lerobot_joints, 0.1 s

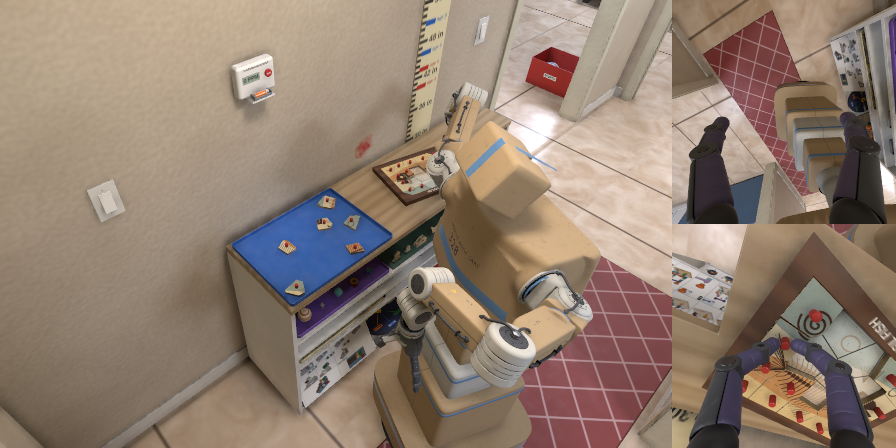R joints 61 138 -138 73 -22 39 -7, -231 -683 39, 1 0 -100, 68 73 1, 12, tips 0 -13 146, 0 15 147. L joints 118 25 -97 112 -83 22 -93, 366 161 182, 1 0 -100, 0 -100 0, 126, tips 0 75 146, 0 -74 147. Torso joints 417. Base. Camera 740 697 1286, -24 -67 -70, -95 32 1
{"right_j1.pos": 60.9, "right_j2.pos": 138.3, "right_j3.pos": -137.6, "right_j4.pos": 73.3, "right_j5.pos": -22.1, "right_j6.pos": 38.8, "right_j7.pos": -6.9, "right_grip.pos": 10, "right_thumb_x.pos": 0.0, "right_thumb_y.pos": -13.2, "right_thumb_z.pos": 146.5, "right_index_x.pos": 0.0, "right_index_y.pos": 15.4, "right_index_z.pos": 146.7, "left_j1.pos": 118.5, "left_j2.pos": 24.9, "left_j3.pos": -97.5, "left_j4.pos": 112.1, "left_j5.pos": -83.2, "left_j6.pos": 22.0, "left_j7.pos": -92.8, "left_grip.pos": 100, "left_thumb_x.pos": 0.0, "left_thumb_y.pos": 74.5, "left_thumb_z.pos": 146.0, "left_index_x.pos": 0.0, "left_index_y.pos": -74.0, "left_index_z.pos": 146.6, "t1.pos": 416.6, "forward.pos": 0.0, "left.pos": 0.0, "turn_left.pos": 0.0}

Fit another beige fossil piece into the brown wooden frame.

{"right_j1.pos": 58.3, "right_j2.pos": 139.6, "right_j3.pos": -135.6, "right_j4.pos": 75.2, "right_j5.pos": -22.4, "right_j6.pos": 39.4, "right_j7.pos": -6.6, "right_grip.pos": 26, "right_thumb_x.pos": 0.0, "right_thumb_y.pos": -25.2, "right_thumb_z.pos": 146.5, "right_index_x.pos": 0.0, "right_index_y.pos": 25.4, "right_index_z.pos": 146.8, "left_j1.pos": 118.5, "left_j2.pos": 24.9, "left_j3.pos": -97.5, "left_j4.pos": 112.1, "left_j5.pos": -83.2, "left_j6.pos": 22.0, "left_j7.pos": -92.8, "left_grip.pos": 100, "left_thumb_x.pos": 0.0, "left_thumb_y.pos": 74.5, "left_thumb_z.pos": 146.0, "left_index_x.pos": 0.0, "left_index_y.pos": -74.0, "left_index_z.pos": 146.6, "t1.pos": 416.7, "forward.pos": -0.1, "left.pos": -0.1, "turn_left.pos": 0.0}
